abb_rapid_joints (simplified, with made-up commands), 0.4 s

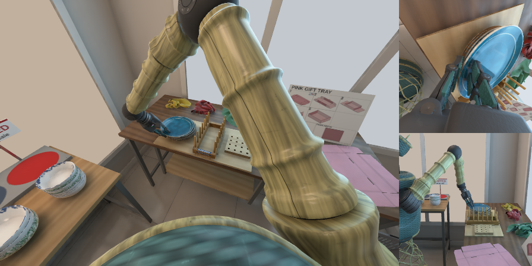R joints 130 -11 37 94 -63 -63 48, 740 78 80, 25 -46 -85, 41 -75 52, 21. Torso joints 557. Base. Head -11 43. Camera 131 -17 611, 72 -14 -68, -19 -98 0
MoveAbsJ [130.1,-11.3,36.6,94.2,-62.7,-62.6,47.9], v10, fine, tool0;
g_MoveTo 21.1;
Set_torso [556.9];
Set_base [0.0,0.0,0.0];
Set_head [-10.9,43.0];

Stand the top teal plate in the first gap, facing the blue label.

MoveAbsJ [130.9,-12.3,36.5,94.4,-62.6,-63.4,48.1], v30, fine, tool0;
g_MoveTo 0.0;
